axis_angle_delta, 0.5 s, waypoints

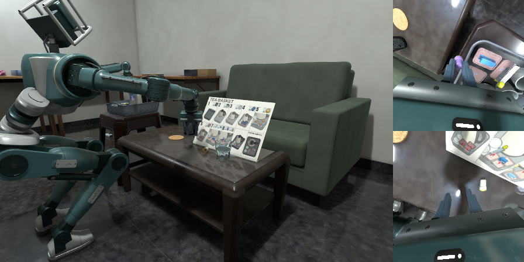R 524 -357 495, 11 9 -99, 60 -80 0, 36. L 544 267 647, 5 -19 -98, -23 95 -20, 18. Base. Camera -270 -1166 817, 69 67 -26, 70 -72 -1

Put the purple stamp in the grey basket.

right position: 2.6 -7.2 -3.5; rotation: -0.38 0.54 -0.75 11.4
left position: 6.0 10.0 -4.1; rotation: 0.88 0.25 0.40 12.1; gripper: 1.6
